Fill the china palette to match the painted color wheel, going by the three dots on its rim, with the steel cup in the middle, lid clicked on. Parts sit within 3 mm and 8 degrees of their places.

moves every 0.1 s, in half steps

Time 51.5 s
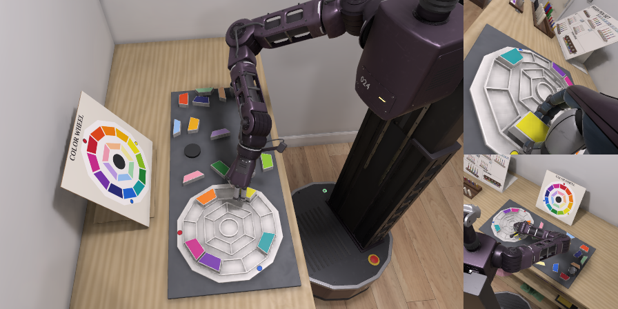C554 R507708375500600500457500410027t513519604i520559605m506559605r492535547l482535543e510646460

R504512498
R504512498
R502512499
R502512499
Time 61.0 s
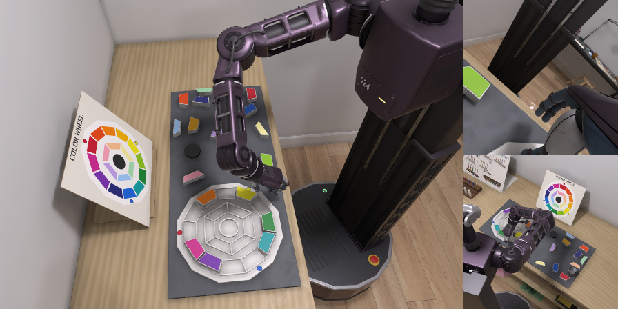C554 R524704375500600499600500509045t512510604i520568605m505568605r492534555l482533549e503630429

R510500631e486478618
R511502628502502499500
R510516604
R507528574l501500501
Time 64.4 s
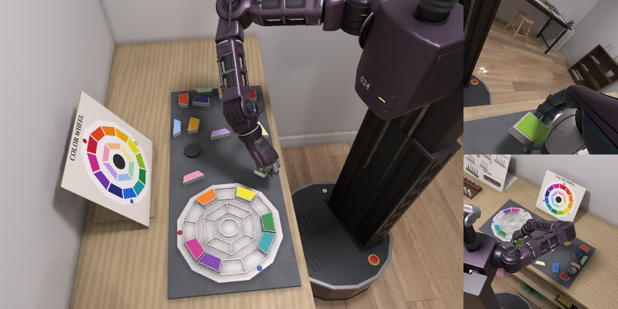C554 R523703390500600501565501424027t513519604i520559605m505559605r491535548l482534543e503623461

R497500466498566501500r500501499l500501499e493472481
R500498469498560501500e503514507
R501498464500566500500e517570532
R494500461500578500500
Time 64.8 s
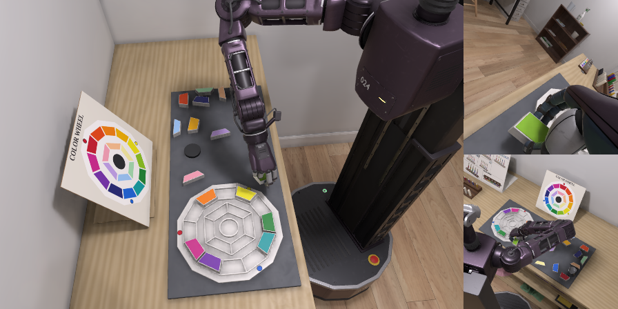C554 R522703384500600501528501404027t513519604i520559605m505559605r491535547l482535543e503625461

R488500457499588503500
R489498454499590503500
R490498452499590503500
R493500452498590501500e516570446
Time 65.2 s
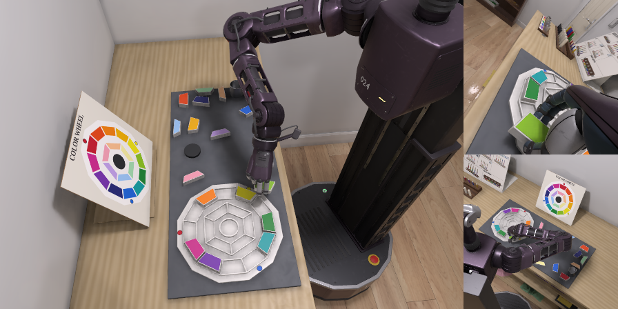C554 R521703377500600501478501402027t513519604i520559605m505559605r491535547l482535543e508643461

R491500453498588501500e512556428
R492502455501586502500e509542413
R495512462501570502500e503520414
R500522473501552502500e488482419
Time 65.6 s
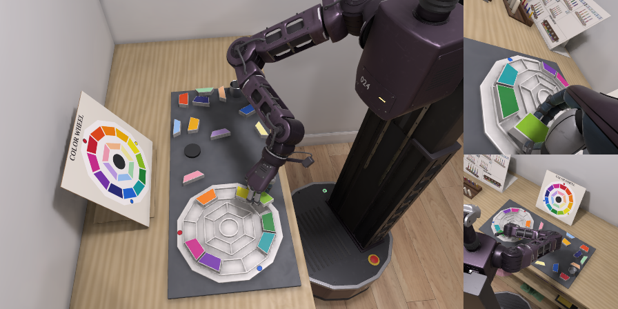C554 R519703368501600500429500429027t513519604i520559605m505559605r491535547l482535543e510651446

R500520487501530502500e484470443
hold
R500502500
hold
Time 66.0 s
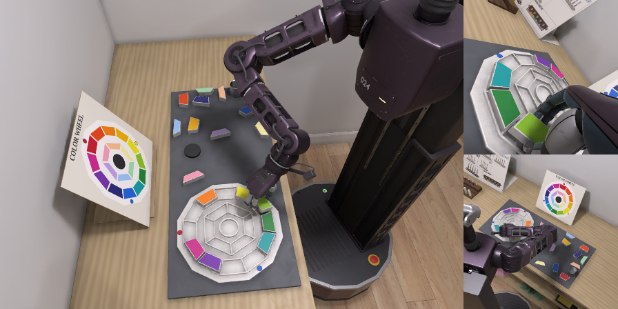C554 R518706365500600499418500443027t513519604i520559605m505559605r491535547l482535543e508648439

hold
hold
hold
R502504499
R500508500e497494495
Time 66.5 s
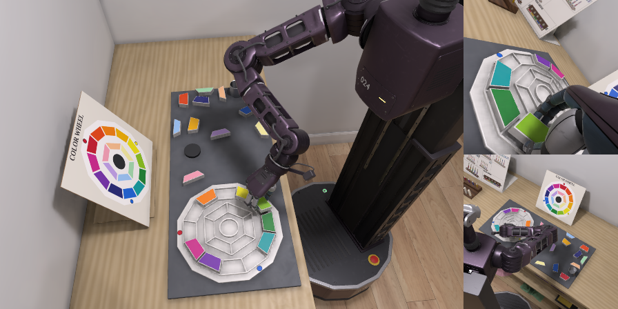C554 R518707366500600500418500443027t513519604i520559605m505559605r491535547l482535543e508648439

R502512499e497492493
R502512499e497492493
R504512498t502512498r500501500e499498494
R502512499e500500496
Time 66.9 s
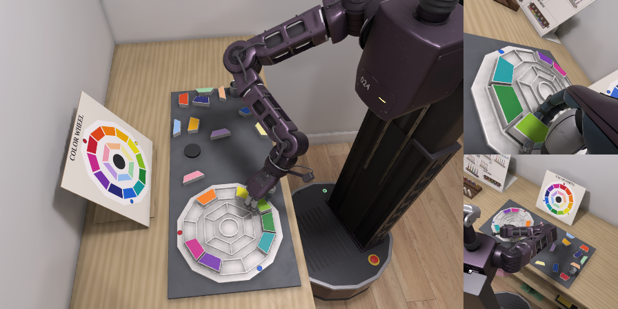C554 R518709366500600500418500443027t513519604i520559605m505559605r491536547l482535543e508647438

R502512499
R502512499
R502510499
R502506499
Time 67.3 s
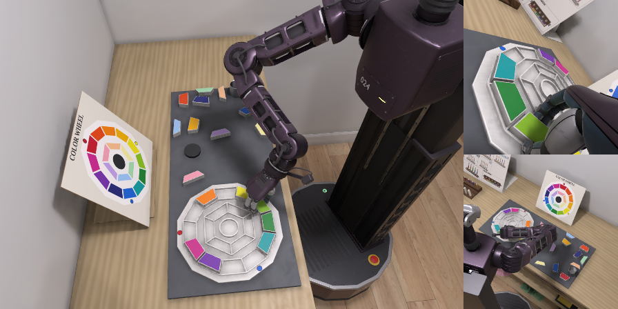C554 R518711366500600500418500443027t514519604i520559605m505559605r492536547l482535543e508648438

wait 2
R504502498t500508498i499496499m500497499
Rt500501500i500499500m500499500
Rt500498500i500502500m500502500
R502500499t500496500i500504500m500504500
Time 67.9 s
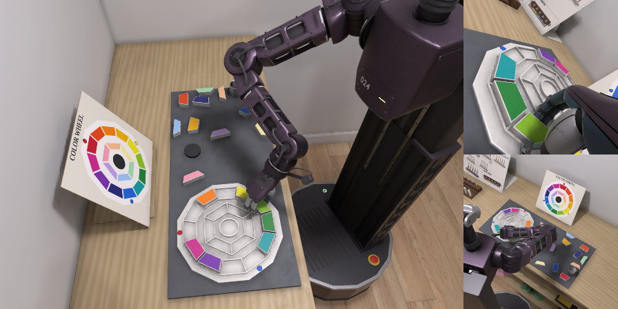C554 R518712366500600500418499443029t514518605i520559605m505559604r492536547l482535543e508648438

R502486499t500495500i500507500m500507500r500499501l500499501
R499468503502498499500t500495500m500507501r500500503e486466498
R489458528507492492500t499497500r500499504l500498504e473434517
R475460559514484482500t499499500i500501500m500501501e471420554
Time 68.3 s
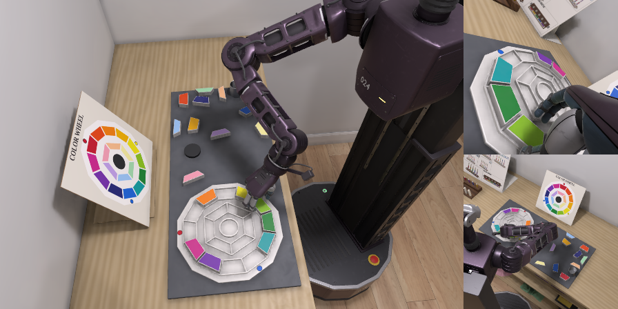C554 R517707367501600501419502442041t513512605i520566605m505566605r492536550l482534544e506642438

R463472593518476478500r500497504l500500504e480426596
R456482617520470477500r500498503l501500503e495436622
R451490630519466480500r500499504l501500503e508438627
R451492630516466483500r500500502l501499502
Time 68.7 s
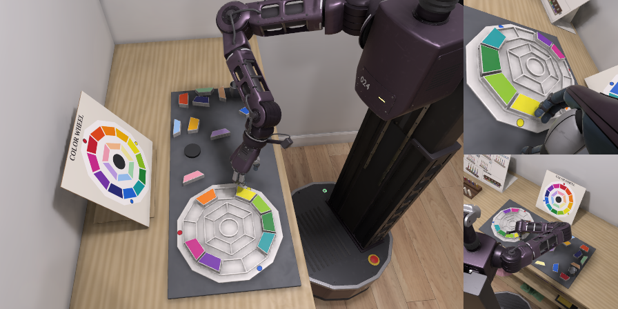C554 R510703388514598515432520429041t513512605i520566605m505566606r492533554l482533548e504629459

R451494630514466487500l500500501
R453496629510466493500r500500501l500500501
R454498631505466497500
R454498631502466499500
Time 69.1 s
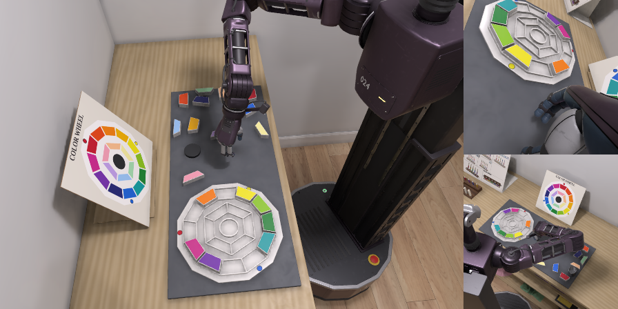C554 R501702411515596524449529419041t513512605i520566605m505566606r492533555l482533550e510620480

R453500633498464501500e566490595
R455502633493464503500
R456504634487464506500
R456504634483464506500
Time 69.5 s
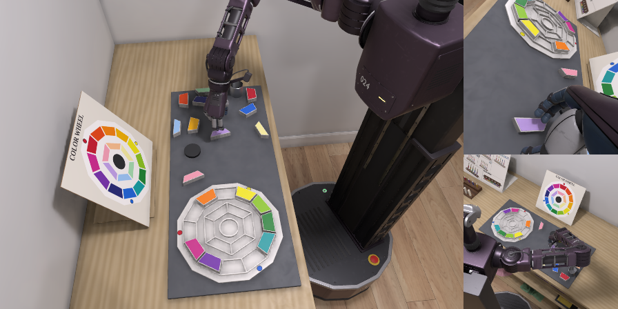C554 R491703440508597523471524407041t513512605i520566605m505566606r492533556l482533550e523619498

R452504636480464505500
R452504636481464502500
R451504634481464502500
R454506626481464502500
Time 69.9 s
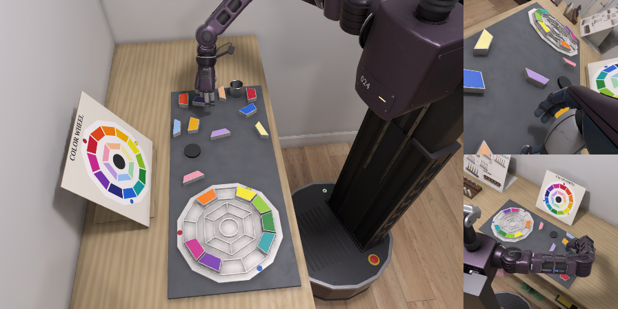C554 R481704467502599512493512401041t513512605i520566605m505566606r492533556l482533550e530621503

R461518603481472502500
R471532574483480502500
R485528538489488501500
hold
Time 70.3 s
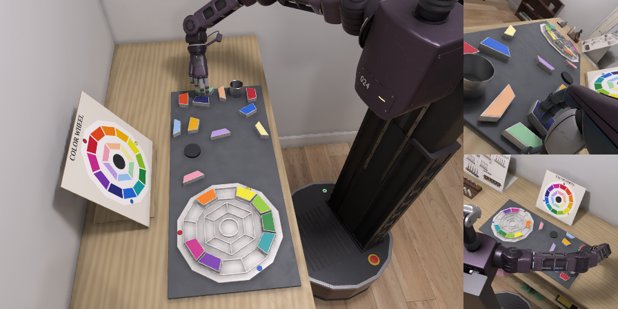C554 R475709482501600500508500400041t513512605i520566605m505566606r492533556l482533550e524628497

hold
hold
hold
R501518497t500503500i500499500m500498500
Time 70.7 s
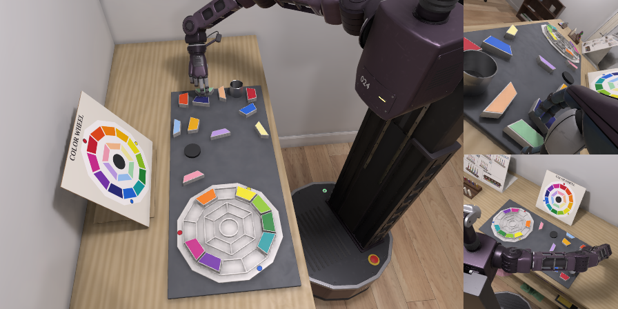C554 R475709482500600500508500400041t513512605i520566605m505566606r492533556l482533550e524629496

R500532496t500508499i499496500m500496499r500501498l500500499
R501528497t500503500i500499500m500498500r500501500l501500500
R501512497t500507499i500496499m500497499r500500499l500500499
Rt500498500i500499500m500503501r500500501l500500501
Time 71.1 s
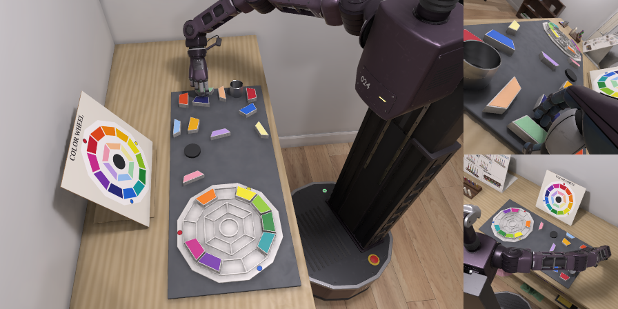C554 R475713482500600499508499400032t513517604i520564605m505560604r492534555l482533550e523632494

Rm500504501
Rm500506502
Rt500511500i500489500m500491502
Rt500511500i500488500
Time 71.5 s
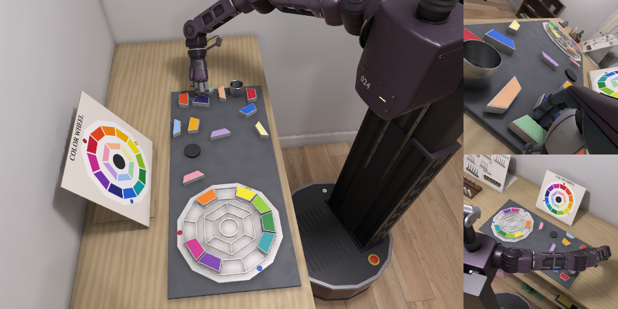C554 R475713482500600499508499400032t513516604i520563605m506559604r492534556l482533550e523632494

Rt500511500i500489500
Rt500503499i500499499m499500499l500500499
Rt501509497i499498498m499499497r500500498l500500498
Rt501514496i499496498m499496497l501500498
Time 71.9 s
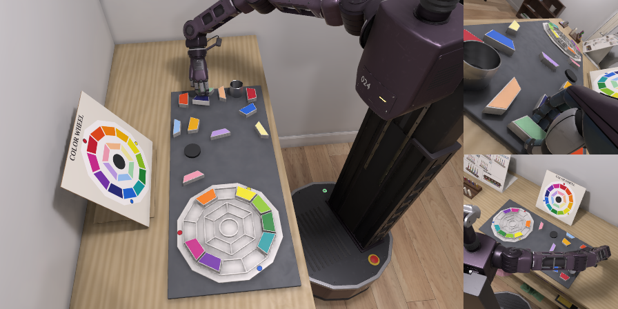C554 R475713482500600499508499400019t513523604i520554605m505554605r492534555l482533550e523632494

Rt501513496r500500497l501500498
R501504497i499494499l501500498
Rr500500498
Rr500500498l500500498
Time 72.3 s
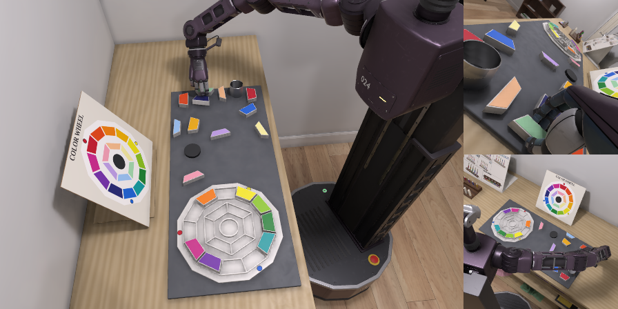C554 R475713482500600499508499400017t513524604i519554605m505554604r492534552l483533547e523632494

Rr500500498l500500498
R501502497e508508503
R501488497i500494498r500500498l500500498
R502462499
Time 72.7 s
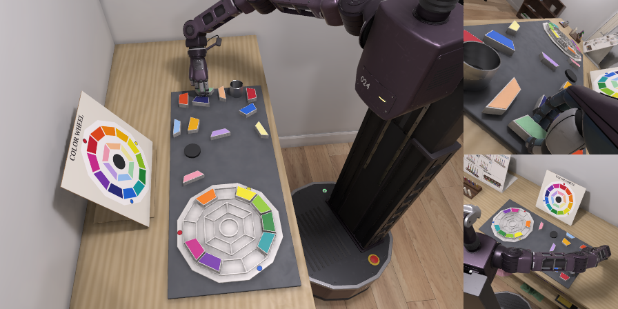C554 R475712482500600500508500400017t513524604i519554605m505554605r492534550l482533545e524633495

R505444482504502500500
R515446453510502502500t500512497m500494498r500501498l500501499
R524462415514504502500
R531478385514510502500
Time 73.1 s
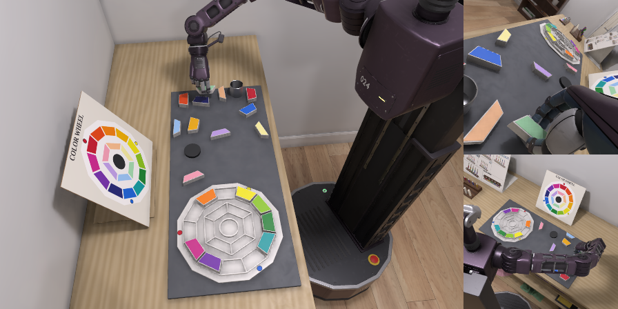C554 R477703472499600507506507400017t512524604i520554605m505554605r492535548l482534544e528624502

R534490368513516500500
R538494362515520499500
R537494360515524499500r499501499l500501499
R537494360517528498500e458494463
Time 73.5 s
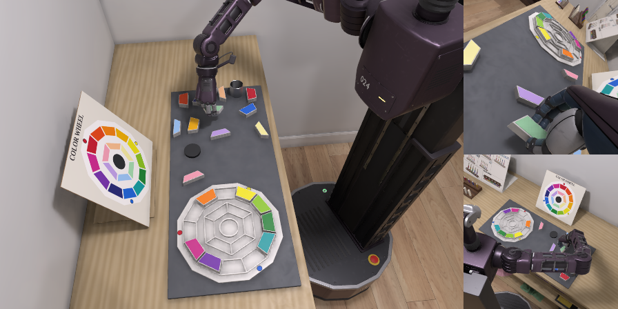C554 R484702446501598517493517402017t512524604i520554605m505554605r492535548l482535543e527623501

R535494361519534498500
R535492361521538497500
R535494361518542496500
R534496364510546497500
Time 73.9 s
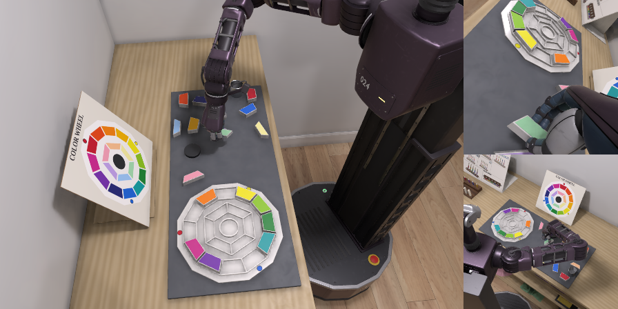C554 R491701420509595528470530410017t512524604i520554605m505554605r491535547l482535543e515623487

R534500364500552500500
R535500365495556503500
R538502366490558507500t502512496r500501500
R538502366486562511500e473544398
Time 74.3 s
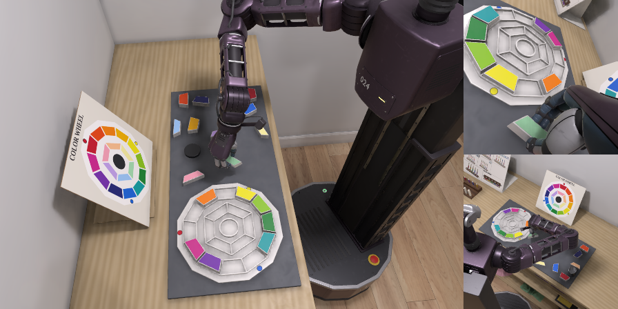C554 R498701394516597521439526425017t512524604i520554605m505554605r491536547l482535543e507629469

R539504368482566518500e480546385
R540506367482568522500e489546366
R542508366484572526500e496528335
R543508364487576524500e504470287
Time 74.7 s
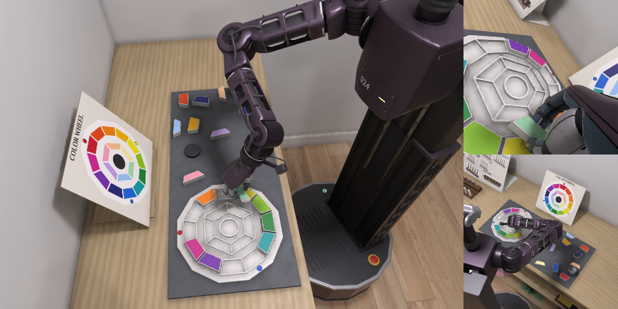C554 R506703368508600504409509459017t512524604i520554605m505554605r491536547l482535543e504637443

R535510379493570521500e522434278
R524516406496556515500e538442320
R515516444499536507500e536474394
R509510478e521496452
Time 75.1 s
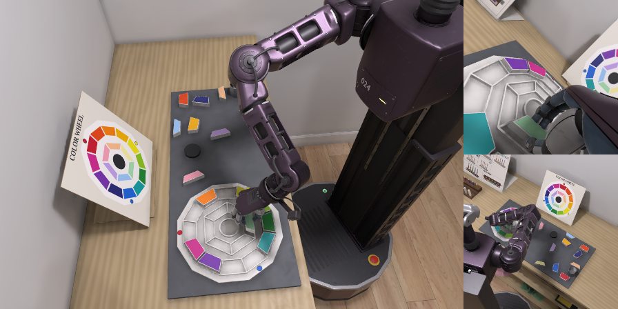C554 R510706351500600500400500491017t512524604i520554605m505554605r491536547l482535543e509628409

R504502494500506500500e508500485
R503500501e501498497
hold
hold
